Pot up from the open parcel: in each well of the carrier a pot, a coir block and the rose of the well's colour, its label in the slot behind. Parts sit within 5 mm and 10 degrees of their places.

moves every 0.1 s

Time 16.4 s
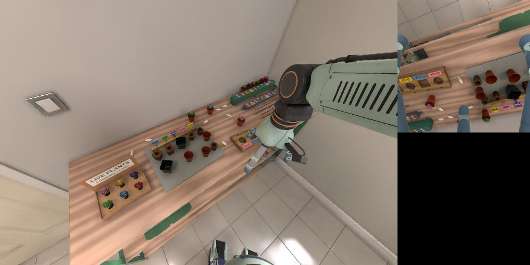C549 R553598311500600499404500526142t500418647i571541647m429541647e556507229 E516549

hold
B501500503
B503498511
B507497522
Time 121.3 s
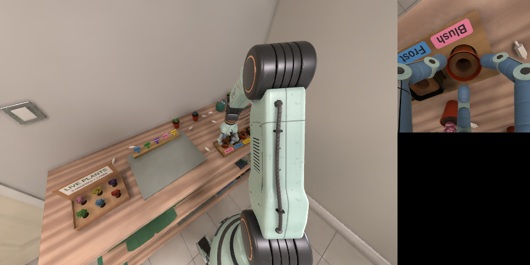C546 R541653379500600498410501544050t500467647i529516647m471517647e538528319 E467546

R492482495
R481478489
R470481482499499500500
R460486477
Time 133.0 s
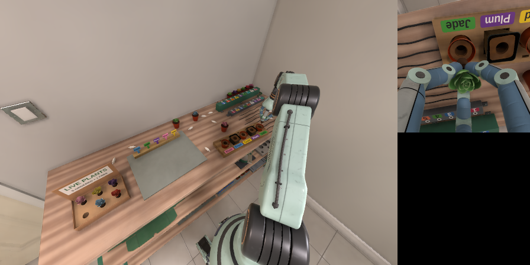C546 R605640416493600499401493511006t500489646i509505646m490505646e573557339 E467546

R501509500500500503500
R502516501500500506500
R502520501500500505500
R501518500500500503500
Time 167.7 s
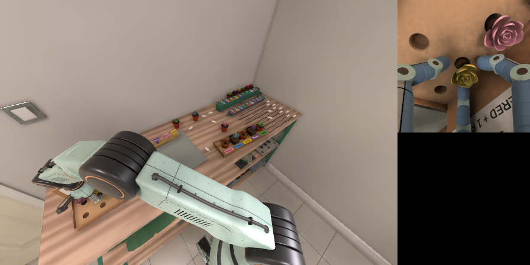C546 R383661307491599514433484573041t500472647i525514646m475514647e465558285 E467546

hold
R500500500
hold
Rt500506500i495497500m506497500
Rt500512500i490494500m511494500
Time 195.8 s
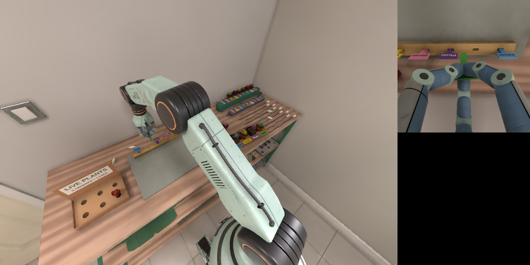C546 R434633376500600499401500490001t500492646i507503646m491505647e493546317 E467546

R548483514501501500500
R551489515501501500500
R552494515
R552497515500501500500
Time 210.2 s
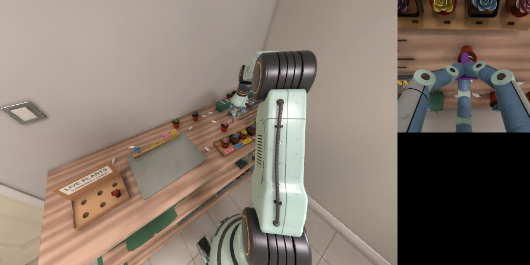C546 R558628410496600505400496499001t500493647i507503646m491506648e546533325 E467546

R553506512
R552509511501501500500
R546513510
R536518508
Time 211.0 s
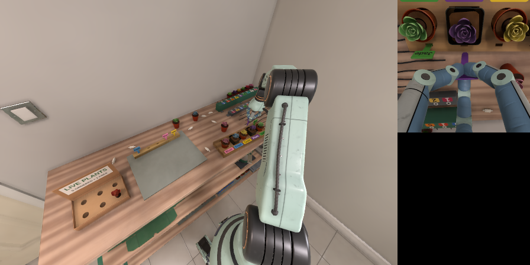C546 R584640416495600506400495501001t500493647i507503646m491506648e561545335 E467546

hold
hold
hold
R500505500500502499500
R500509500500503497500
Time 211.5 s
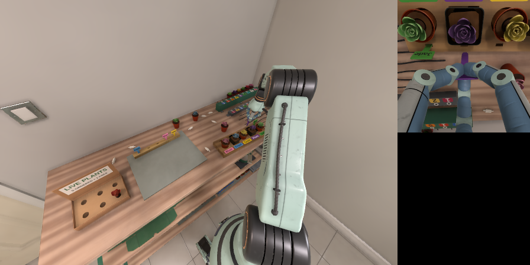C546 R584641416496600506400496502001t500493647i507503646m491506648e560545335 E467546

R499511500499504497500
R500511500499503498500
R500511500499502499500
R500511500
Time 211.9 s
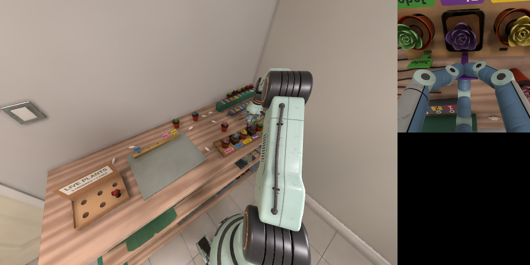C546 R584646415500600505400499506001t500493647i507503646m491506648e560547336 E467546

R500511501
R500511501
R500511500
R500509500
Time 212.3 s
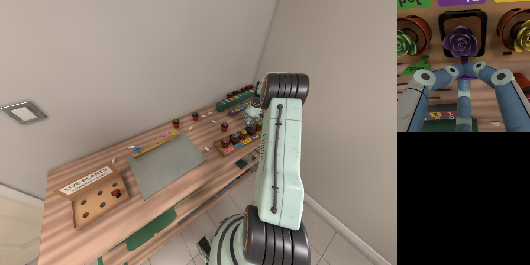C546 R584651416500600505400499506001t500493647i507503646m491506648e560549338 E467546

R500505500
R500502500
hold
hold
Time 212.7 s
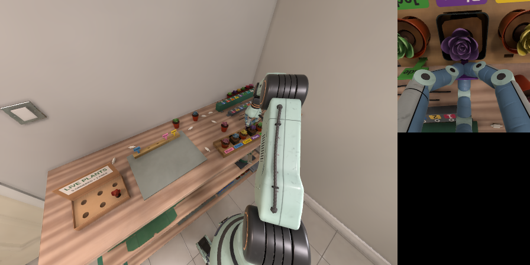C546 R584652416500600505400499506001t500493647i507503646m491506648e560550338 E467546

Rt500505498i494497497m508495496
Rt500502499i498499499m503498499
Rt500499500i501501500m499500500
Rt500497500i503502500m497501500
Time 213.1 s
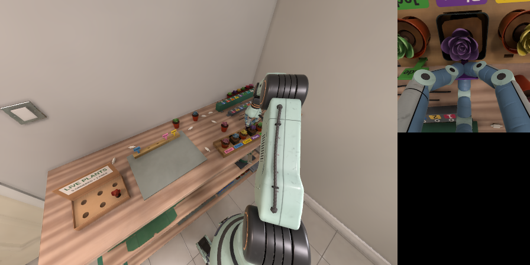C546 R584652416500600505400499506003t500492647i508503647m490506648e560550338 E467546

Rt500495499i504503499m496502499
Rt500493500i505504500m495503499
Rt500494500m497502499
Rm499500499
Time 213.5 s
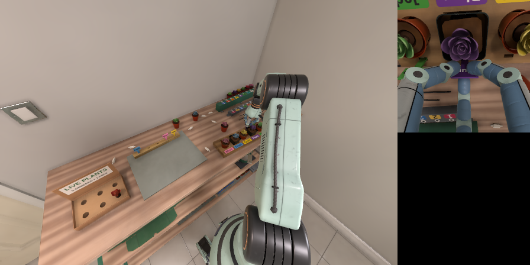C546 R584652416500600505400499506014t500485647i512507646m486509647e560550338 E467546

R500498500
R500489500
R498479499
R486474498
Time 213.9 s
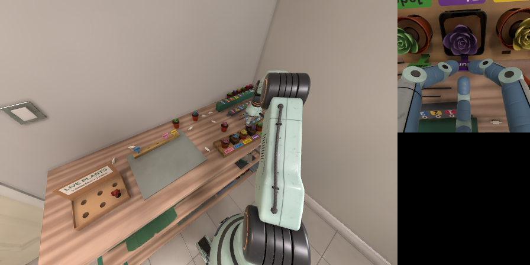C546 R584649416500600505400499506016t500484647i513508647m486508646e559547337 E467546

R472474496500499500500
R459480495499498500500
R451487494499498500500
R447493494499498500500
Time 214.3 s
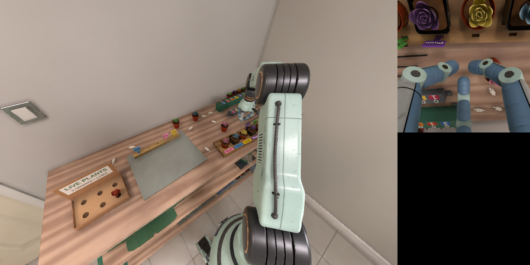C546 R567639413500600505400500504016t500484647i513508647m486508646e551540332 E467546

R447495494499498500500
R446497494499498500500
R445498494499498500500
R445500493499498500500
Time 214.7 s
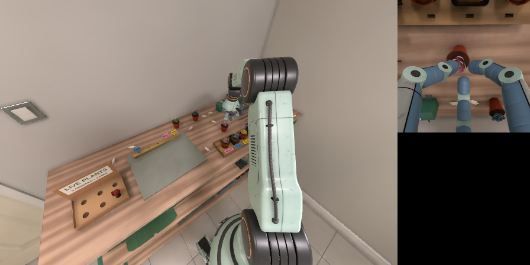C546 R544637410501600503400501501016t500484647i513508647m486508646e540537329 E467546

R445500493499497501500
R445500493499497501500
R446500494499498501500
R446500494499498500500
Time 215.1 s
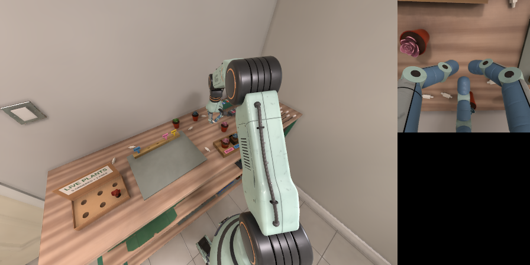C546 R520637407500600502400500497016t500484647i513508647m486508646e530536328 E467546

R446500493499497500500
R446500494499497501500
R446500494499498501500
R446500493499498501500
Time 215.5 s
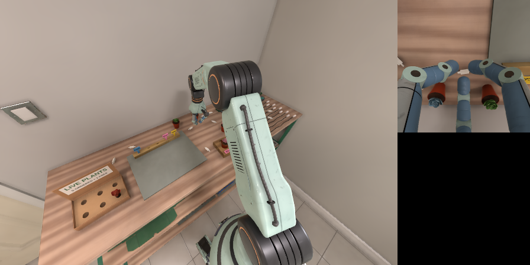C546 R496637404501600501400501494016t500484647i513508647m486508646e520539327 E467546

R446501493499498501500
R447501494499498500500
R449501494
R454502495500499501500
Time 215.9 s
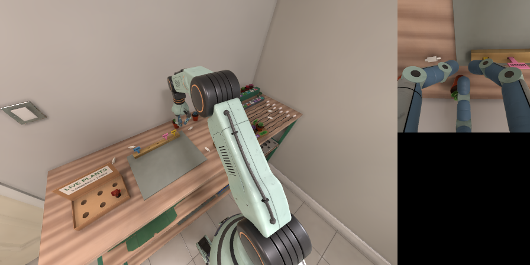C546 R473637401501600499400501491016t500484647i513508647m486508646e509545328 E467546

R461503495500499501500
R475508497
R488513499
R496509500
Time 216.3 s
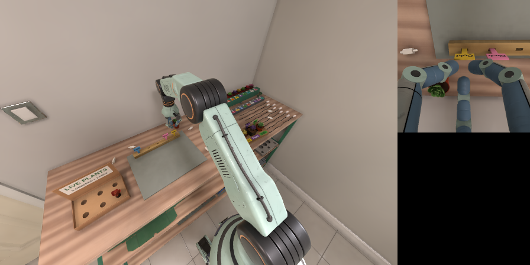C546 R461640400501600499400501490016t500484647i513508647m486508646e504551329 E467546

hold
hold
hold
R501508501t500496500i504502500m497502500
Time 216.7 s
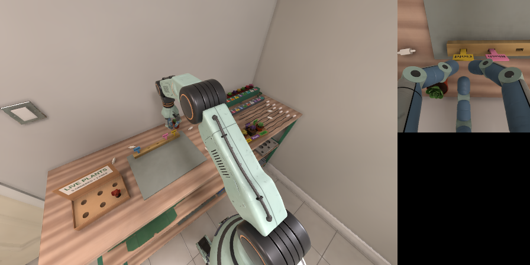C546 R461642400500600499400500490016t500484647i513508647m486508646e503551329 E467546

R501516501
R500521501
R500522500
R500520500
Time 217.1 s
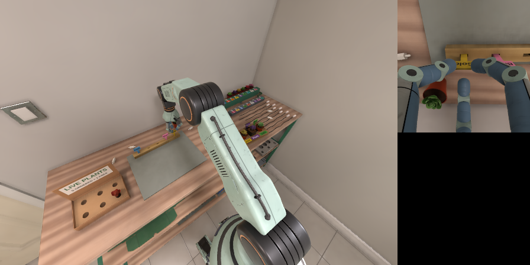C546 R461648400500600499400500490023t500480647i517510647m483510646e502554331 E467546

R500515500
R500507500500499500500
hold
hold
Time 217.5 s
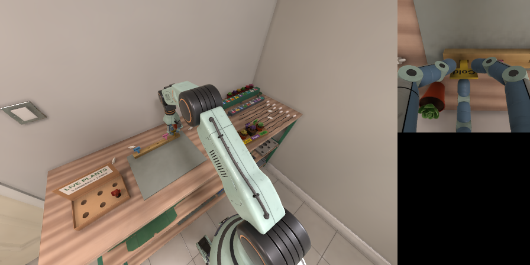C546 R461654400501600499401500489024t500480647i517510647m483510646e502556332 E467546

Rt500505500i496498500m504498500
hold
Rt500505500i496498500m504498500
Rt500505500i495497500m504497500
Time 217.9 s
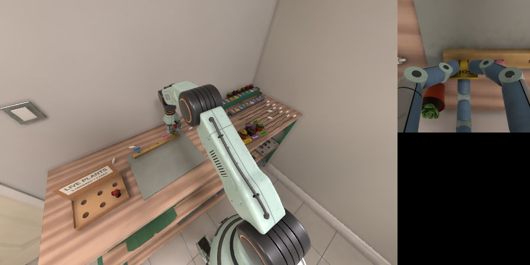C546 R461654400501600499401500489015t500485647i514508647m486508646e502556332 E467546

Rt500505500m504497500
Rt500505500i495497500m504497500
Rt500505500i495497500m504498500
Rt500505500i495497500m501500500
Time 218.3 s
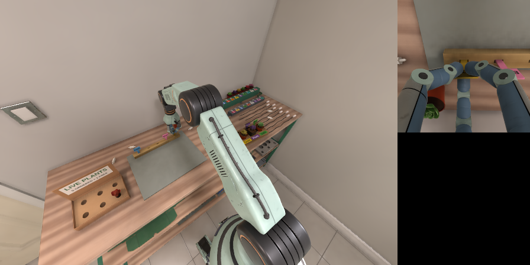C546 R461654400501600499401500489005t500490647i509505647m490506647e502556332 E467546

Rt500500499i494497499
Rt500503498i496498497m505497497
Rt500506497i493496495m510494495
Rt500507496i492496494m510494494
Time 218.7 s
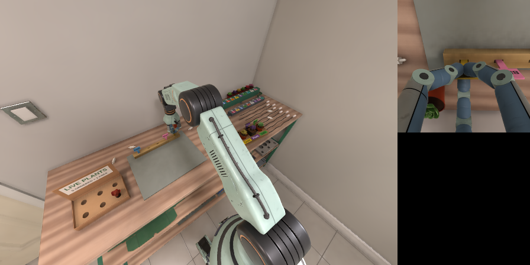C546 R461654400501600499401500489001t500492646i507503646m491506647e502556332 E467546

R500499500
R500490500t500506497
R500479500m509495495
R504469500500501500500
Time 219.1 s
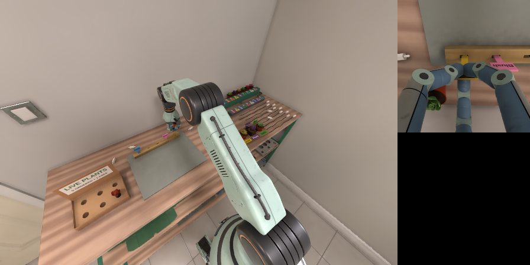C546 R461647400501600499401500489001t500492646i507503646m491506646e503554331 E467546

R510463500
R523464501500501501500
R535467502
R544474502501501500500
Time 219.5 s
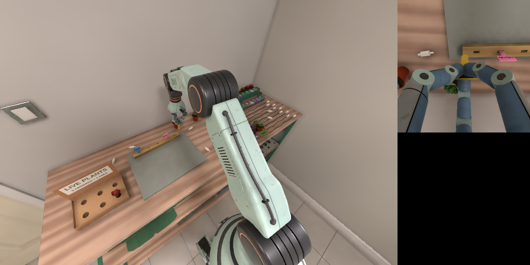C546 R472632401499600500400499491001t500492646i507503646m491506646e509544327 E467546

R548483502501501500500
R551489503501501500500
R552493503501502500500
R553495503501502500500
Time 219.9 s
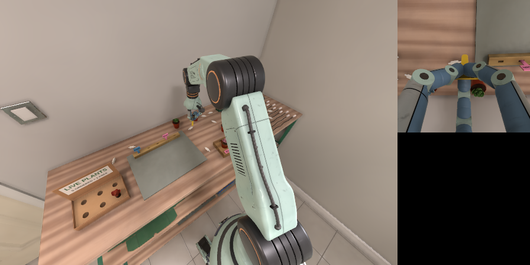C546 R492628402499600502400499493001t500492646i507503646m491506646e520535323 E467546

R553498502
R552500503501501500500
R552500503501502500500
R552500503501502500500
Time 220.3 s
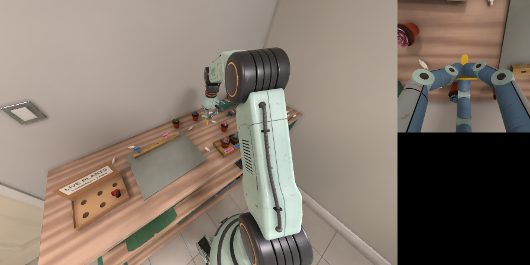C546 R518627403497600503400498496001t500492646i507503646m491506646e530531322 E467546

R553500502501502500500
R552501502501502500500
R552501503501501500500
R553503503501501500500
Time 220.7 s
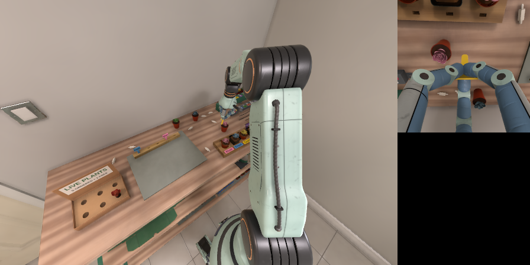C546 R538628404497600505400497497001t500492646i507503646m491506646e539529321 E467546

R552505503501502500500
R551509503
R548512503501501500500
R539517502
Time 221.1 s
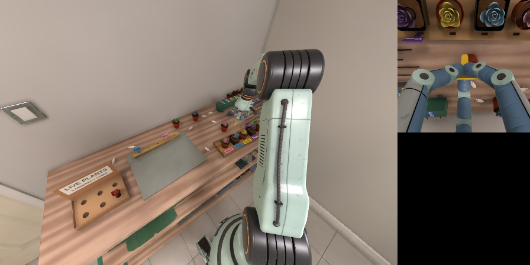C546 R563632406496600506400496500001t500492646i507503646m491506646e548532324 E467546

R526521501
R514521501
R504517501
R500510500500501500500
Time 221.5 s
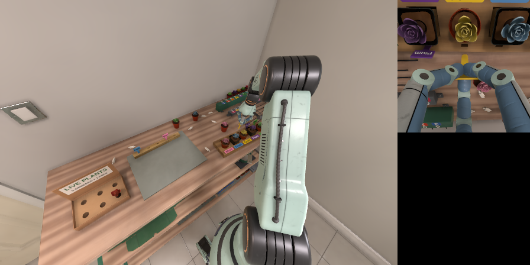C546 R568641406496600506400496500001t500492646i507503646m491506646e552535328 E467546

hold
R500500500
hold
R499501500
R499504500498500498500
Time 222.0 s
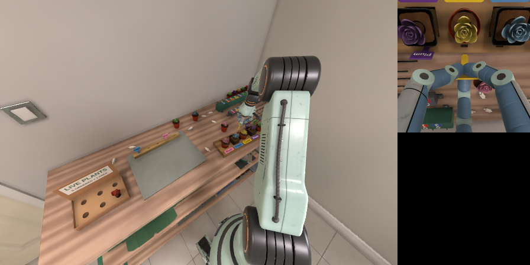C546 R568641406496600506400496501001t500492646i507503646m491506646e552536328 E467546

R500508501496501496500
R500511502495501496500
R500512501496501497500
R500511500
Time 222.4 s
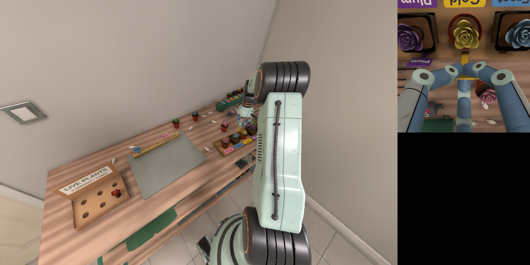C546 R568645406501600500400501502001t500492646i507503646m491506646e551540332 E467546

R500511500499500499500
R500511500
R499511501
R500511500
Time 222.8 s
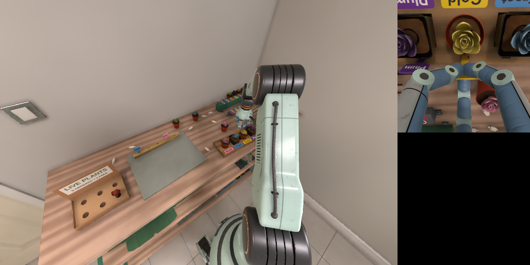C546 R568650406502600499400502502001t500492646i507503646m491506646e551542334 E467546

R500510500
hold
R500501500
hold
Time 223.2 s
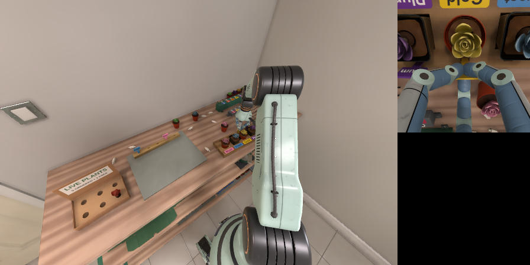C546 R568653407502600499400502502001t500492646i507503646m491506646e551543335 E467546

hold
Rt500503499i496498498m504497498
Rt500501500i499500500m501500500
Rt500498500i502501500m498501500
Rt500496500i504502500m497502500
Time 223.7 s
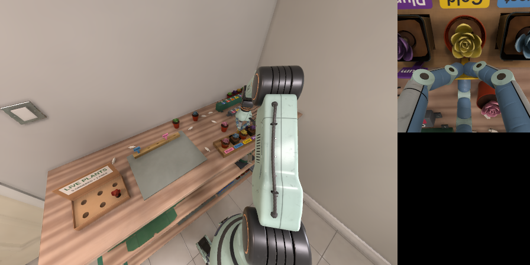C546 R568653406502600499400502502003t500491647i508503647m490507647e551543335 E467546

Rt500493499i506504499m495503499
Rt500494500i505504500
Rm498500500
hold
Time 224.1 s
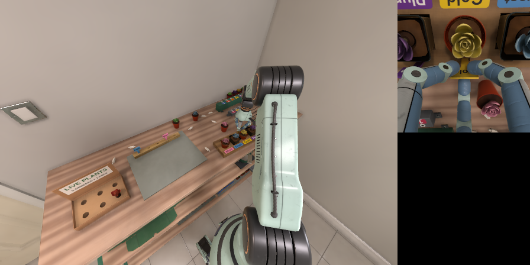C546 R568653406502600499400502502015t500485646i513507646m486509646e551543335 E467546

R500495500
R500485500
R494477498
R484473496
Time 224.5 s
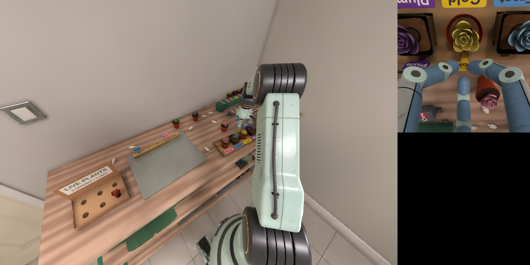C546 R568648406502600499400502502016t500484646i513508646m486508647e550540332 E467546

R472476492500499500500
R460483489
R453489488
R450493487500499501500
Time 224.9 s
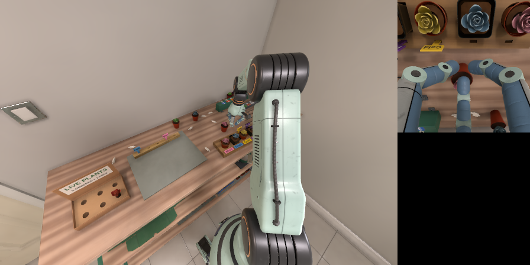C546 R551639402502600500400502501016t500484646i513508646m486508647e543533326 E467546

R449495487
R450497487499499501500
R450499487499499500500
R450500487500498500500
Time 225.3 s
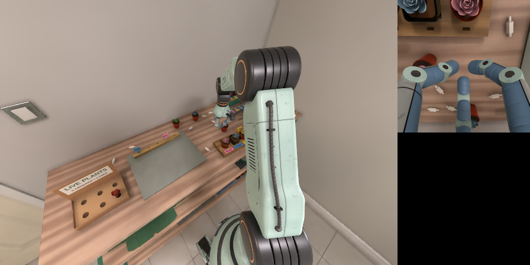C546 R529637396502600499400502500016t500484646i513508646m486508647e534530321 E467546

R450500486
R450500487500499501500
R450500487
R451500487499499501500
